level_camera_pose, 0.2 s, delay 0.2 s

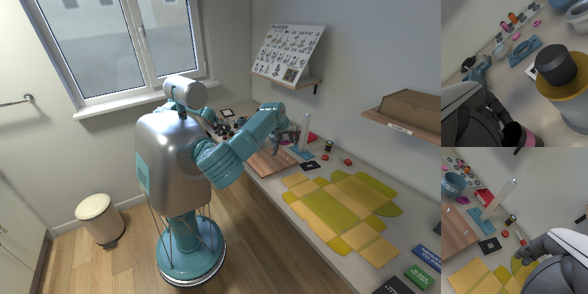R 218 499 692, 0 100 0, 80 0 60, 96, tips 15 -12 123, 21 106 124, 4 106 125. L -38 748 1230, 0 100 0, -79 0 -62, 15, tips 17 -25 106, 17 -67 107, 7 -43 71. Base. Camera 1541, -5 57 82, 100 9 0
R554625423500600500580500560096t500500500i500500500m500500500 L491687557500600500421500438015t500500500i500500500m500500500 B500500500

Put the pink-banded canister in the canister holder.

L489680561500600500421500438000t501495499i501506499m500500495
